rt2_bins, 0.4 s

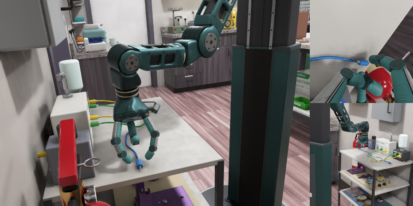R 571 3 23, 24 44 -87, 43 75 50, 40, tips 0 30 106, 24 14 152, -24 14 152. Base. Camera 897 447 350, -63 -70 -33, -73 68 -7

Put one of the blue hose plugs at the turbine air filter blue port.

0 127 128 120 128 128 126 186 128 128 128 128 128 128 128 128 128 128 128 128
